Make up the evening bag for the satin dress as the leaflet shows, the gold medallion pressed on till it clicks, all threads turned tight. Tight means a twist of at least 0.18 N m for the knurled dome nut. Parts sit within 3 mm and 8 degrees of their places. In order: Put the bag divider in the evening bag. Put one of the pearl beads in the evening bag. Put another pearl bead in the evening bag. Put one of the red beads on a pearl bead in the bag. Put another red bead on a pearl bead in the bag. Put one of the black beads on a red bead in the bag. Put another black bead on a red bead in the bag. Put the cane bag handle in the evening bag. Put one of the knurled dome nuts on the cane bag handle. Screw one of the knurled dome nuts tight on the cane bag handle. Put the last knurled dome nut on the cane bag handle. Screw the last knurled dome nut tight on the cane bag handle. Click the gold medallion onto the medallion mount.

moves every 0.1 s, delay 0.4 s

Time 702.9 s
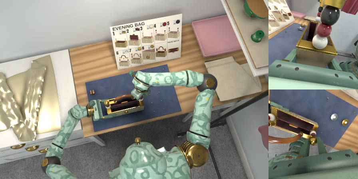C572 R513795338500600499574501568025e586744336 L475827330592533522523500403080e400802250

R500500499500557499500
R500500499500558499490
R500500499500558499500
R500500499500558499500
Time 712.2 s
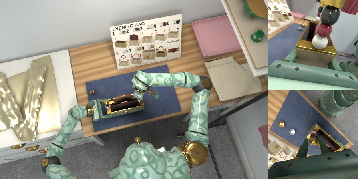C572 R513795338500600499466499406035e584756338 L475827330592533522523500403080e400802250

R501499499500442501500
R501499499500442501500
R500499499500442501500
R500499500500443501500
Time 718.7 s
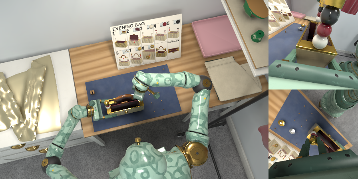C572 R513795338500600499460500408025e584756338 L475827330592533522523500403080e400802250

hold
hold
R500499499500499500500
R500499499500482500500
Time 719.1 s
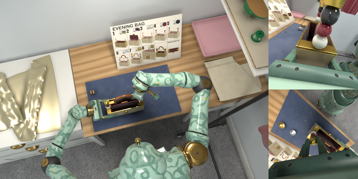C572 R513795338500600499457499410027e584756338 L475827330592533522523500403080e400802250

R500499499500459500500
R500499499500446501500
R501500499499443501500
R501499499500442501500
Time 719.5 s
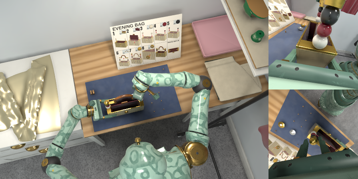C572 R513795338500600499460499408035e584756338 L475827330592533522523500403080e400802250

R500499500500441501500
R500499499500442500500
R500499500500442500500
R500499499500442501500
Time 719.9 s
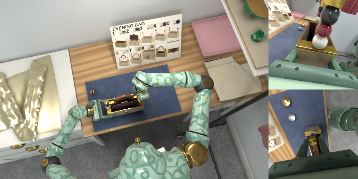C572 R513795338500600499534499406035e585752338 L475827330592533522523500403080e400802250

R500499499500442501500
R501499499500443501500
R501499499500442501500
R500499500500442501500
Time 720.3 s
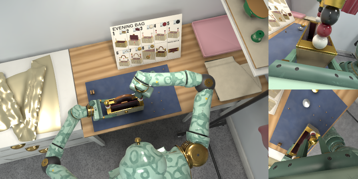C572 R513795338500600499593499464035e585748337 L475827330592533522523500403080e400802250

R500500500500442500500
R500499500500441501500
R501499499500442501500
R501499499500443501500
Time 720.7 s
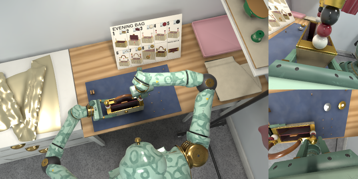C572 R513795338500600499590500544035e586745336 L475827330592533522523500403080e400802250

R500499499500442500500
R500499499500442500500
R500499500500442501500
R500499500499442501500
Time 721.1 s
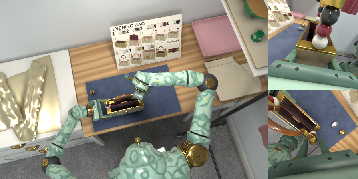C572 R513795338500600500528501596035e586742335 L475827330592533522523500403080e400802250

R501499500499442500500
R501499499500442500500
R500499499500442501500
R500499499500443501500
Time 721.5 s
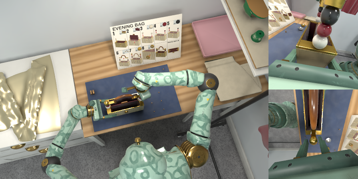C572 R513795338500600499446500584035e586739334 L475827330592533522523500403080e400802250

R500499499500443501500
R501500499500442500500
R501500499500443500500
R500499499500461500500
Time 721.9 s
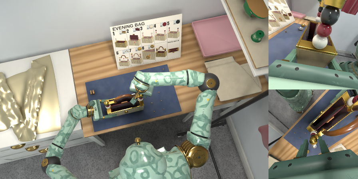C572 R513795338500600499401500517035e585737334 L475827330592533522523500403080e400802250

R500499499500483500500
hold
hold
R500499500500501500482
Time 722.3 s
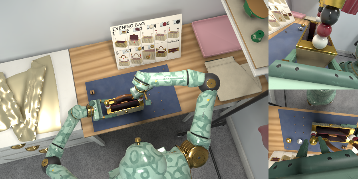C572 R513795338500600499420500441035e585735333 L475827330592533522523500403080e400802250

hold
R500499499500500500500
hold
R500499499500501500500
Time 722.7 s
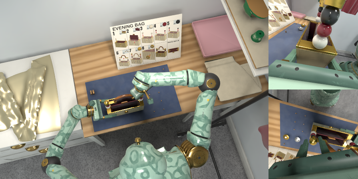C572 R513795338500600499424500435034e585735333 L475827330592533522523500403080e400802250

R500499499500519500500
R500499499500541500500
R500499500500555500500
R501500500500558499500
R501500499501558499500
R501500499501557499500e500500500
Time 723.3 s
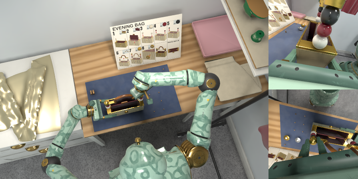C572 R513795338500600499418500443025e585735333 L475827330592533522523500403080e400802250

R501500499500558499500
R501500499500558499500
R501500499500558499500
R501500499500557499500
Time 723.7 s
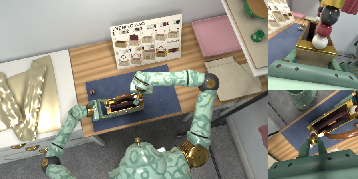C572 R513795338500600499402500520025e585737334 L475827330592533522523500403080e400802250

R501500499500559499500
R501500499500559499500
R501500499500558499500
R501500499500557499500
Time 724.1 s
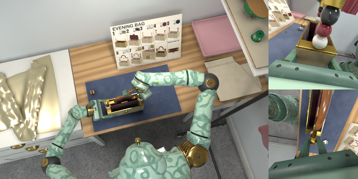C572 R513795338500600500448500586025e585739334 L475827330592533522523500403080e401801250

R501500499500558500500
R501500499500559500500
R501500499500558499500
R501500499500558499500
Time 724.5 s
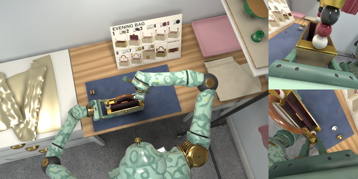C572 R513795338500600500530500596025e585741335 L475827330592533522523501403080e401801250

R501500499500558499500
R500500499500558499500
R500500499500558499500
R500500498500558499500
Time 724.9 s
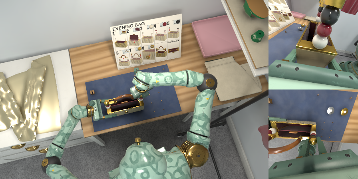C572 R513795338500600499591501542025e586744336 L475827330592533522523501403080e401801250

R500500498500558499500
R500500499500557499500
R500500499500558499500
R500500499500558500500
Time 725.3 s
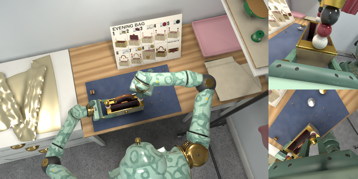C572 R513795338500600499592500460025e585748337 L475827330592533522523500403080e401801250

R500500499500558500500
R499500499500557500500
R499500499500539500500
R500500499499516500500
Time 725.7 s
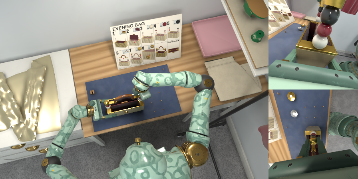C572 R513795338500600500532500405025e585752338 L475827330592533522523500403080e401801250

hold
hold
R500500499500500500510
hold
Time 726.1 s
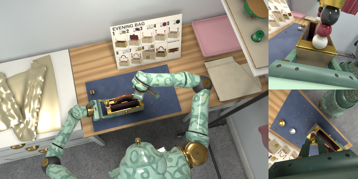C572 R513795338500600500460500408025e584756338 L475827330592533522523500403080e401802250

hold
hold
R500499500500491501500
R500499500500470501500
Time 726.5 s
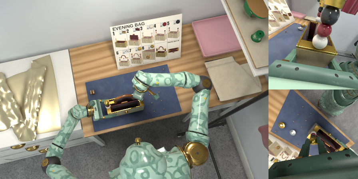C572 R513795338500600499457500410033e584756338 L475827330592533522523500403080e401802250

R500499499500451501500
R500499499500444500500
R500499499500443500500
R500499500500442501500
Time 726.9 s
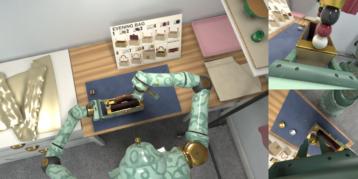C572 R513795338500600499461499408035e584756338 L475827330592533522523500403080e401802250

R501499500500441501500
R501499499500442501500
R500499499500442501500
R500499500500442500500
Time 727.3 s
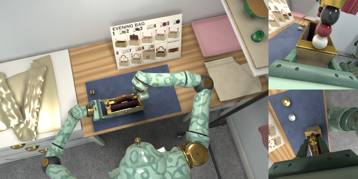C572 R513795338500600499534499406035e584752338 L475827330592533522523500403080e401802250

R500500500500442500500
R500499499500442501500
R501499499500442501500
R501499499500443501500
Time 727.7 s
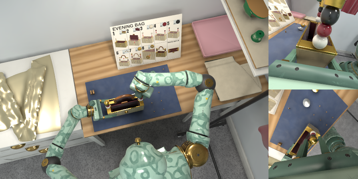C572 R513795338500600499593500463035e585748337 L475827330592533522523500403080e401802250

R500500499500442501500
R500499500500442501500
R500499500500442500500
R501499499500442500500
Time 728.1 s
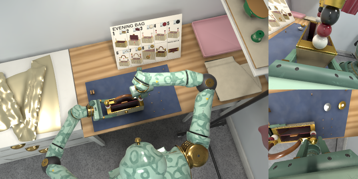C572 R513795338500600499590500544035e585744336 L475827330592533522523500403080e401802250

R500499499500442501500
R501499500500442501500
R500499500500451500500
R500499499500472500500
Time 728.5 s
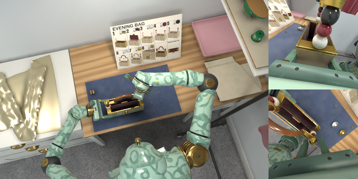C572 R513795338500600499527501596035e585741335 L475827330592533522523500403080e401802250

hold
hold
R501500500500500500465
hold
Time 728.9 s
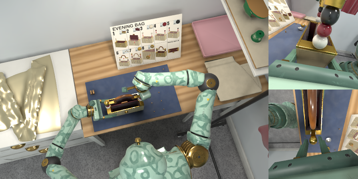C572 R513795338500600500450500587035e586739334 L475827330592533522523500403080e401802250

hold
hold
R500499499500502500500
R500500499500517500500
